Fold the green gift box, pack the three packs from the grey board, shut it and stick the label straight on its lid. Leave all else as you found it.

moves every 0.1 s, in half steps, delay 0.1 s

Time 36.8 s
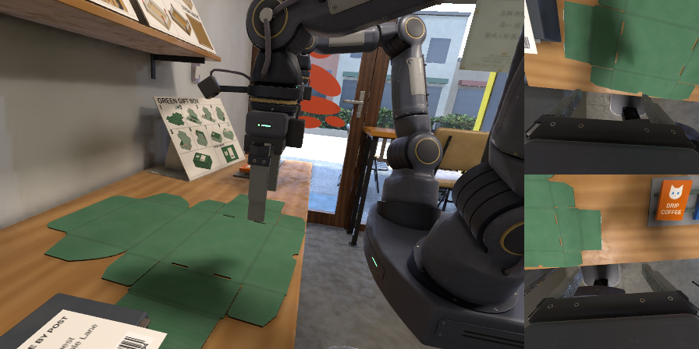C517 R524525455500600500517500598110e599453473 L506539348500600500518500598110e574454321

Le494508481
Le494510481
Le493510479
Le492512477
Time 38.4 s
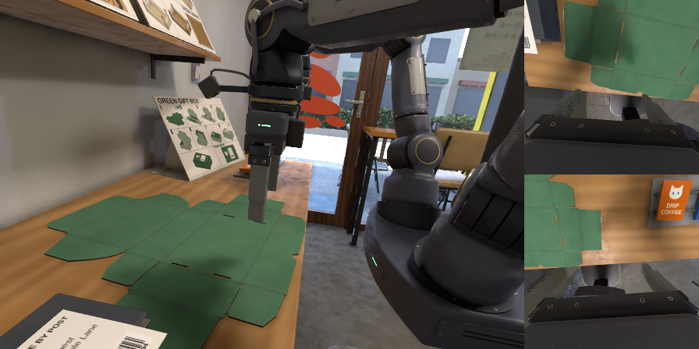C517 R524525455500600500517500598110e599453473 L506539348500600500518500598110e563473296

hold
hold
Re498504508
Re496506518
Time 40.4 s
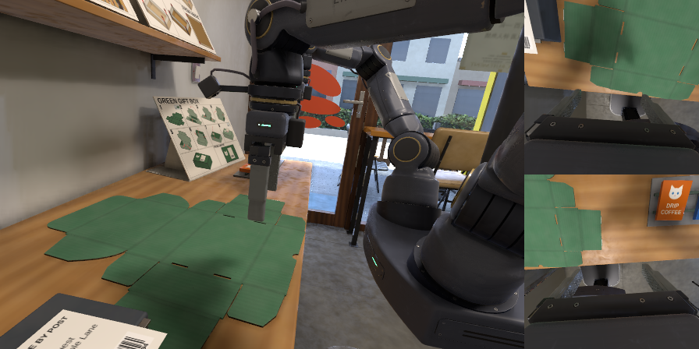C517 R524524455500600500517500598110e588471500 L506539349500600500518500598110e562474294

hold
hold
R490514478499500498500e467514498 L506508506500516500460
R477530458500502496500e439524493 L509516511498532501460
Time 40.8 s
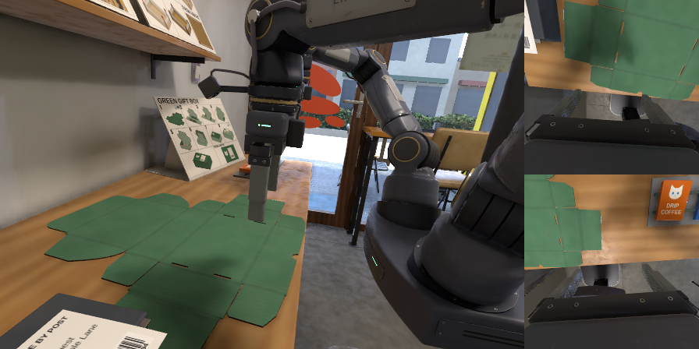C517 R524525455500600500518500598110e587472501 L506539349500600500518500598110e562474294

R468540447499502494500 L510522515499538503460
R467540445499502494500 L513522516499540503460
R470538446500502496500 L515520515498538501460
R468538447498504496500 L512520514498538501471
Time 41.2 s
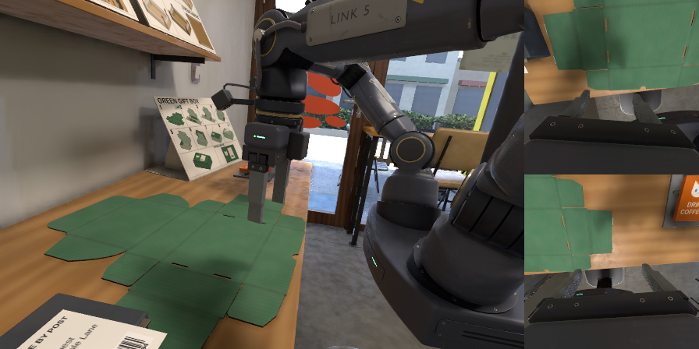C517 R517534442505600500519499598110e570478497 L508544352499600499547501588070e559478293

R469538448498504496500e435530474 L512522514501538502500e481522490
R469538448497502495500e434534472 L510522515501540502500e478526489
R469538448499502494500e440532467 L511520517500538500500e480524493
R469538448e443532463 L513520516498538501500e480520497
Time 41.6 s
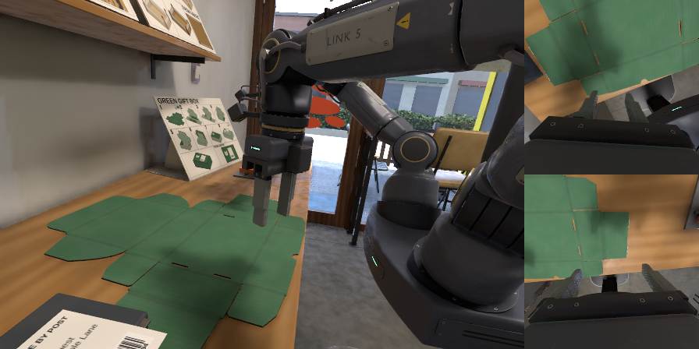C517 R511541433509600498521500598110e560483492 L510548355498600500567502574050e556481291

R469538448500502496500 L513520516499538503500e482520496
R469538448498502496500 L513520516499538503500e481522495
R468538447497502495500 L510522515498538501500
R468538447498502496500 L513522516498540501500
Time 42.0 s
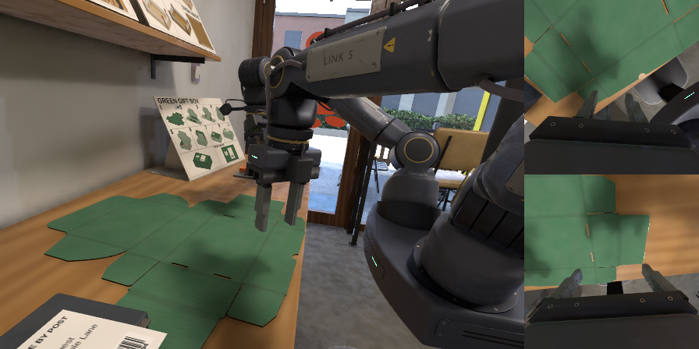C517 R503550421513599497523499597110e546491482 L512553358497600499586503550050e551486290

R470538446500502496500 L513522516501540502500
R471538447500502496500 L513520516501538502500
R469538448499502494500 L510520515498538501500
R467538449497504495500 L511520517498538501500e475526500
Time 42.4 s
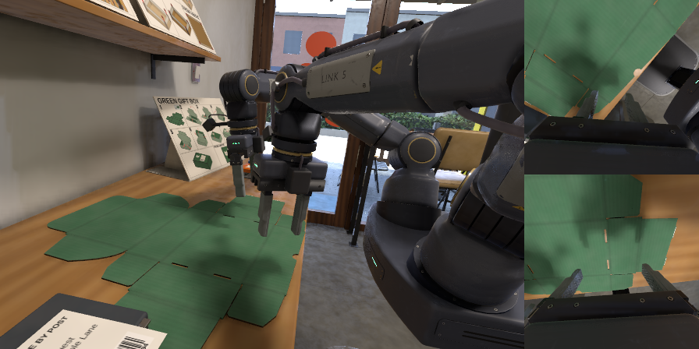C517 R497557411517599497524499597110e540496473 L514558361496600500596504528050e549489290

R469538448498504496500 L513522516499538503500
R468538447498502496500e469544440 L513522516501538502500
R468538447498502496500e471548436 L513520516498538501500
R471540452498502496500 L511520517498538501500
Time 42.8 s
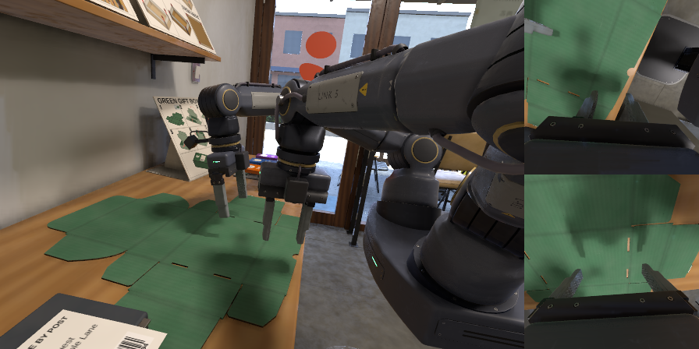C517 R490565400521598496526499597110e533504461 L516562364495600501600505500050e545494290

R484542470499502498500 L511520517498538501500
R496546489 L513522516501538502500
R503540501 L509528511501524502500e482528501
R505532502 L506534506
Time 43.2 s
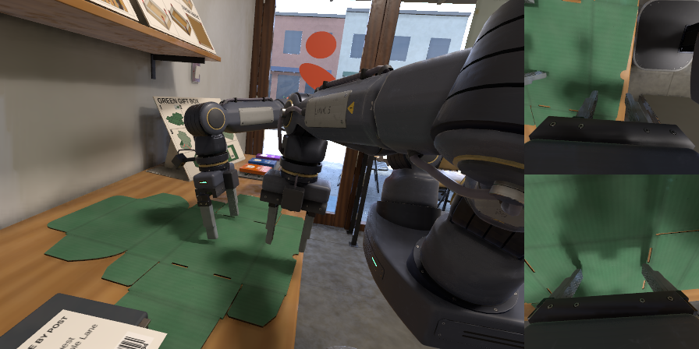C517 R487575395522597495527499596110e530512453 L518568367494600502596506473050e540500290

R507524501 L503530501
R509528500 L500522500
hold
R509528500 L501502502
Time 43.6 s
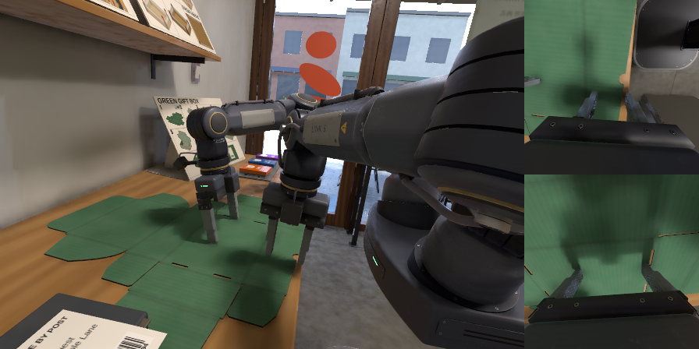C517 R487576395520598494527500596109e530511453 L518573367494600502596506473050e538502291

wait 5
L500496500
hold
hold
hold
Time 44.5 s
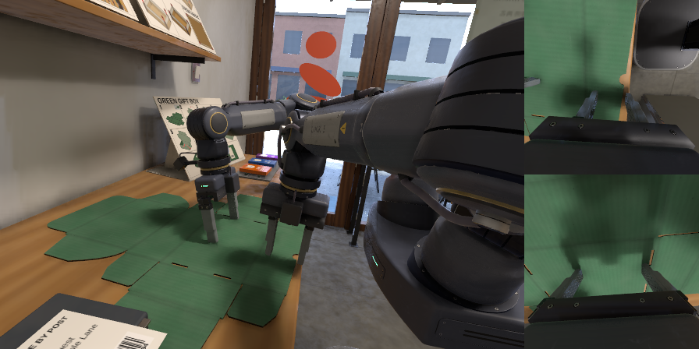C517 R487576395520598494527500596109e530511453 L518573367494600502596506473050e539502291

L503512501
L503522501
L501520502
L496508502
L489502504
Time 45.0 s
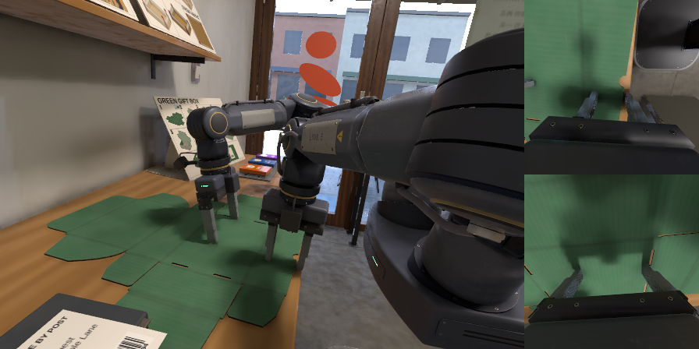C517 R487576395520598494527500596109e530511453 L518576367494600502596506473050e537504291

L482502505500500500500
L481498506
L485492506e496504502
L482486505e497502504
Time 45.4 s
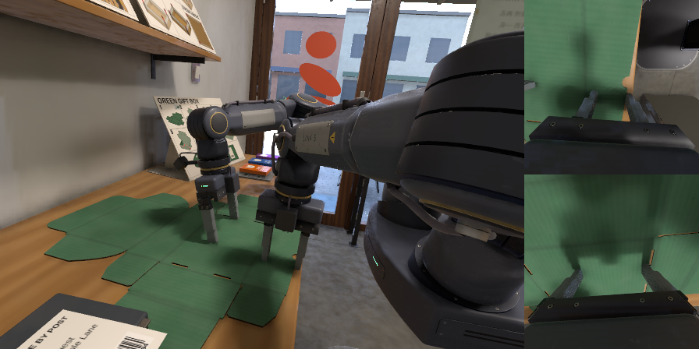C517 R487576395520598494527500596109e530512453 L517576367496600501596504473052e536504292

L483482507500500504507
L483480507
L483480507
L482480508
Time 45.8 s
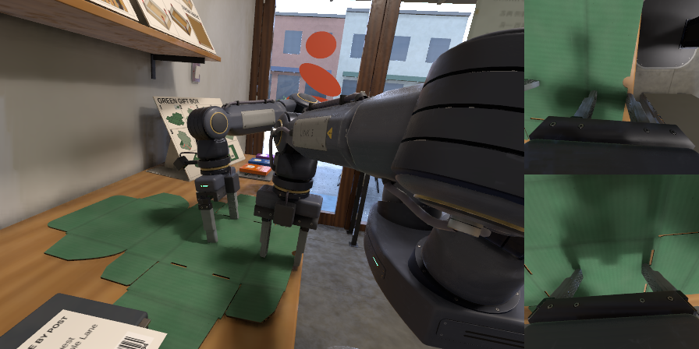C517 R487576394520598494528500596109e530512453 L516573367497600500596503472053e536503293

L482480510
L481480511
L480482509
L478482510
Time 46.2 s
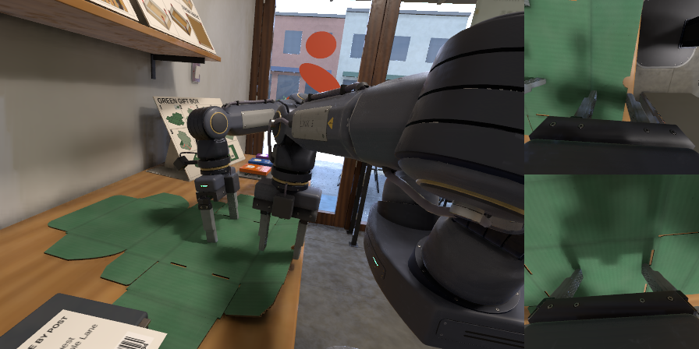C517 R487576394520598494528500596109e530512453 L515570368497600500596503472054e536502293

L481484506504498507500
L497494486506498511500
L513506465506498515500e549500452
L516508466
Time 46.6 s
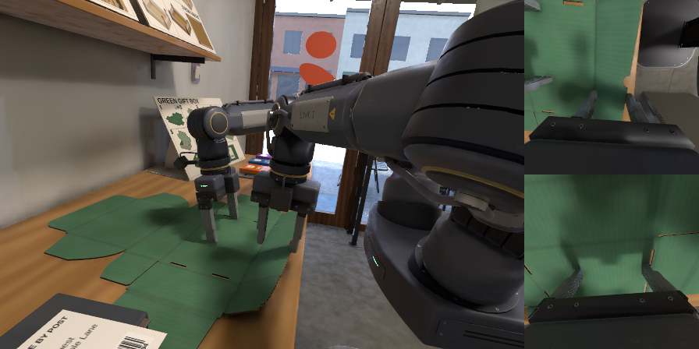C517 R487576394520598494528500596109e530511453 L515568366493600502596507473050e542500289

hold
hold
L503498501
L502502495501500502500
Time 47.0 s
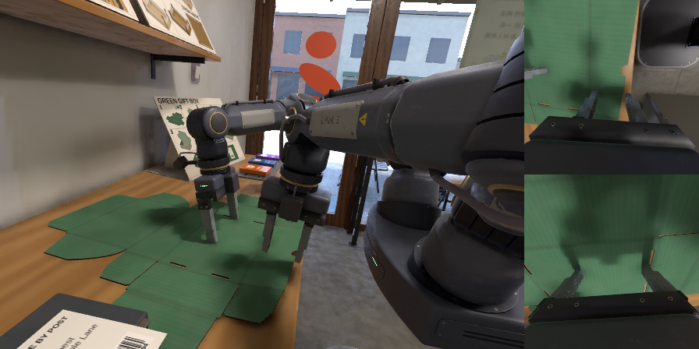C517 R487576394520598494528500596109e530512453 L516569363490600503596510473050e543500287

L495524475501500506500
L489544456503502510500
L481538458502502508500
L478512476
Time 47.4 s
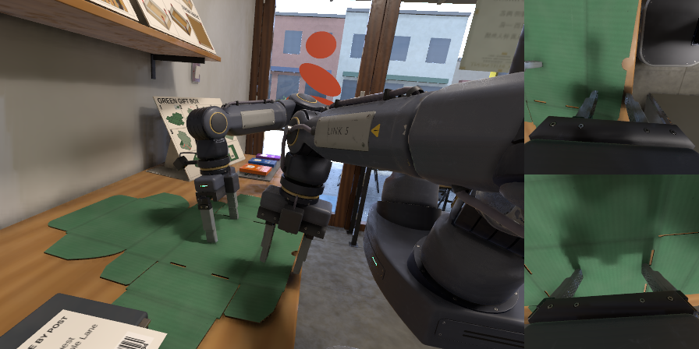C517 R487576394520598494528500596109e530511453 L515574358487599504595514473050e547502283

L480488488
L486478492e507498496
L484470495
L478466498500500504500
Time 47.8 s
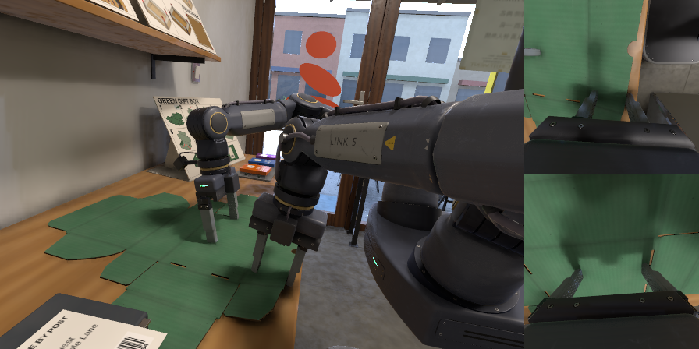C517 R487576394520598494528500596109e530512453 L512573354486599504595514472051e550503281

L473460501502500508500
L468456504504500511500
R512528500502496495500 L458456507505500509500
L448462513507500505500e484504509
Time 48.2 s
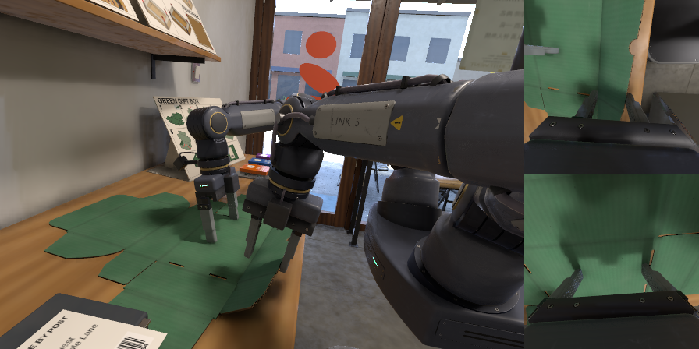C517 R487576394520598494529500596109e530512453 L508566354483598506594518472052e552501281

L439472518510500501500e472518511
L434484521511502499500e464526513
L434498521512502498500
L436508521514502497500
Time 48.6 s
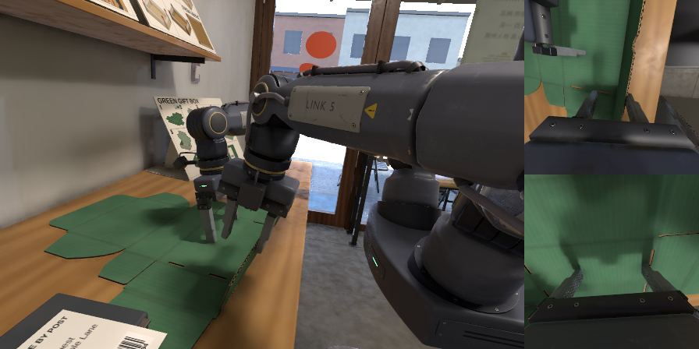C517 R487576394520598494529500596109e530512453 L497561357483598512594520473051e547503283

L443524520513500499500
L448536517512500500500
L459544513507500501500e474544507
L472542511
